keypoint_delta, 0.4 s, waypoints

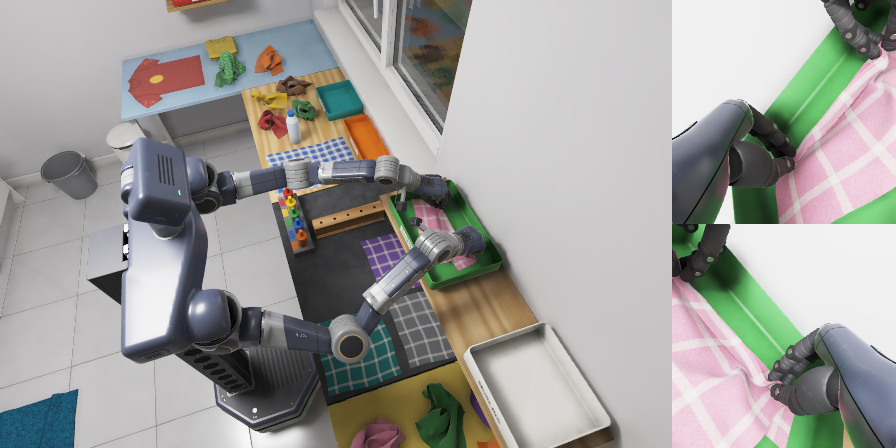R 317 973 565, 23 97 8, 79 -24 57, 0, tips 15 40 124, 25 52 125, 7 54 125, -10 42 60, -21 40 55. L 263 973 727, 28 96 9, -96 28 6, 0, tips 13 -44 124, 20 -57 126, 6 -58 124, -10 -43 56, -22 -42 51. Base. Camera 1338, -5 82 57, 100 6 0

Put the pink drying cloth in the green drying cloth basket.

R510498503466505487490505499t500493500i498510500m499506500r500499505l500500503 L502500501495500499496501498t507468483i500520491m500512494r500500500l500500500 B500500500
